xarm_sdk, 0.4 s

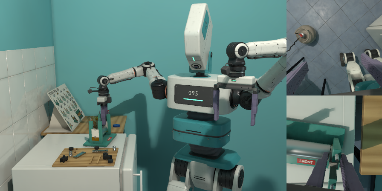R 73 -626 95, 0 0 -100, -92 -40 0, 30. L 353 263 299, 0 0 -100, 0 -100 0, 128. Base. Camera 1494 613 607, -82 -55 -18, -55 83 -1
right.set_servo_cartesian([73.2, -626.0, 95.4, 180.0, 0.1, -66.6])
right.set_gripper_position(197)
left.set_servo_cartesian([353.3, 263.1, 298.8, 180.0, -0.1, -0.1])
left.set_gripper_position(850)
base.move(0.0, 0.0, 0.0)

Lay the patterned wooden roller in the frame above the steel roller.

right.set_servo_cartesian([73.5, -626.2, 150.0, 180.0, 0.1, -66.6])
left.set_servo_cartesian([353.2, 263.3, 299.0, 180.0, -0.1, -0.1])
base.move(-0.2, 0.0, 0.0)
